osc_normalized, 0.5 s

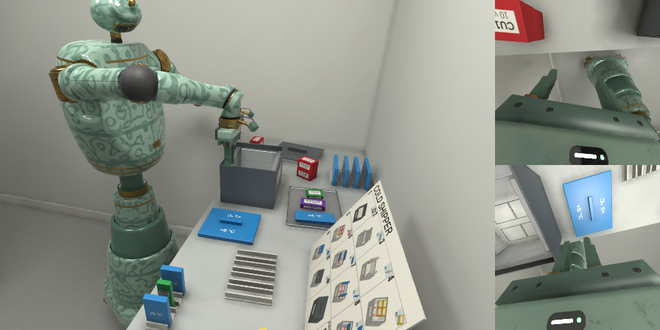R 492 -132 1071, 1 -8 -100, 2 -100 9, 24. L 374 318 976, -1 0 -100, -28 -96 1, 74. Base. Camera 763 -996 1498, -21 88 -44, 97 24 2

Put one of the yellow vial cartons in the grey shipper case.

[-0.291, -0.617, 0.068, 0.071, 0.006, 0.002, 0.55, 0.128, 0.046, 0.023, 0.000, -0.001, -0.065, -0.35, 0.000, 0.000, 0.000]
